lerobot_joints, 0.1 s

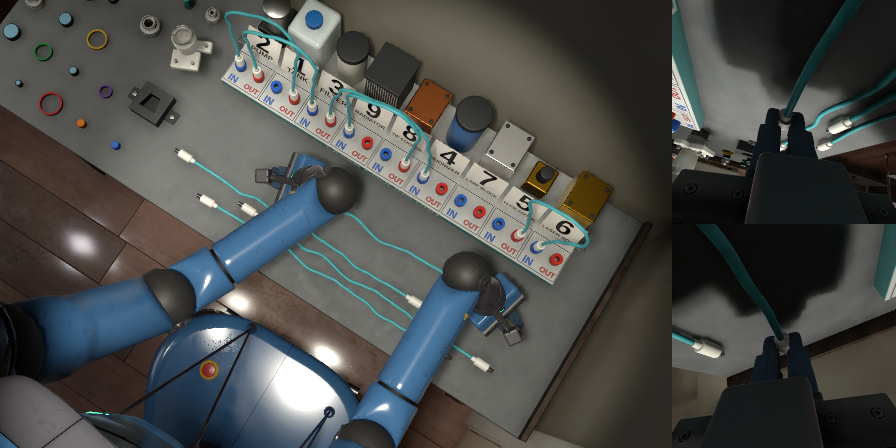R joints 1 9 82 -35 -92 -74, 484 -349 47, -3 -57 -82, 95 -26 15, 12. L joints -24 17 72 -31 -102 -57, 497 152 47, 0 55 -84, -98 -18 -11, 12. Torso joints 731. Base. Camera 274 -115 1497, 14 9 -99, 52 -86 0
{"right_j1.pos": 0.7, "right_j2.pos": 8.7, "right_j3.pos": 82.4, "right_j4.pos": -35.0, "right_j5.pos": -92.0, "right_j6.pos": -74.0, "right_grip.pos": 13, "left_j1.pos": -24.0, "left_j2.pos": 16.9, "left_j3.pos": 71.7, "left_j4.pos": -30.8, "left_j5.pos": -102.0, "left_j6.pos": -56.6, "left_grip.pos": 13, "t1.pos": 730.6, "forward.pos": 0.0, "left.pos": 0.0, "turn_left.pos": 0.0}

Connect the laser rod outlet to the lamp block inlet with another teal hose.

{"right_j1.pos": 4.0, "right_j2.pos": 8.7, "right_j3.pos": 89.3, "right_j4.pos": -27.8, "right_j5.pos": -95.7, "right_j6.pos": -65.3, "right_grip.pos": 0, "left_j1.pos": -22.1, "left_j2.pos": 15.9, "left_j3.pos": 80.5, "left_j4.pos": -23.4, "left_j5.pos": -105.2, "left_j6.pos": -48.1, "left_grip.pos": 0, "t1.pos": 730.7, "forward.pos": -0.1, "left.pos": 0.0, "turn_left.pos": 0.0}
